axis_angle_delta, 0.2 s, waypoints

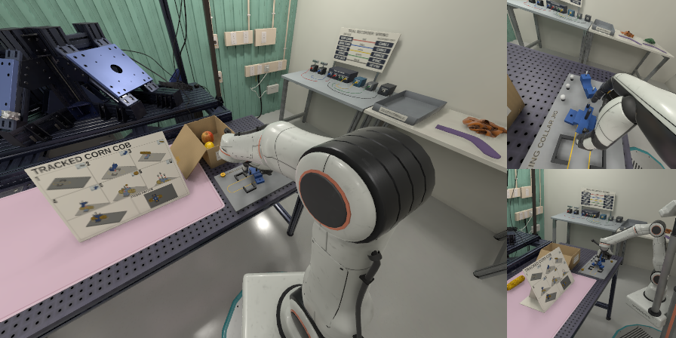R 606 120 75, 30 12 -95, 36 -93 0, 62, tips 22 9 177, 21 124 178, 9 62 105, -15 57 94, -30 56 85. Base. Camera 23 155 648, 71 -2 -70, -3 -100 0

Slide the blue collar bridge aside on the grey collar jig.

position: 0.0 0.0 -1.4; gripper: 6.4; thumb: 0.0 -0.1 0.0; index: 0.0 0.1 0.0; middle: 0.0 0.0 0.1; ring: 0.0 0.0 0.1; little: 0.0 0.0 0.1
